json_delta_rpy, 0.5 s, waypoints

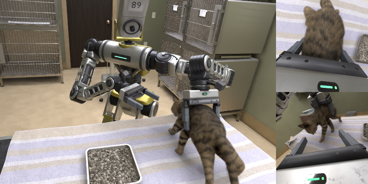R 319 266 116, 21 97 -10, 98 -21 0, 107. L 404 500 135, 32 28 -91, 65 -76 0, 102. Camera 1041 544 522, -82 -38 -43, -45 89 7

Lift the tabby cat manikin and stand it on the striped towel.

{"right": {"position": {"x": 0.4, "y": -0.1, "z": -0.2}}, "left": {"position": {"x": 5.0, "y": 3.7, "z": -1.0}, "rotation": {"roll": 0.0, "pitch": -0.1, "yaw": 17.4}, "grip": 0.83}}
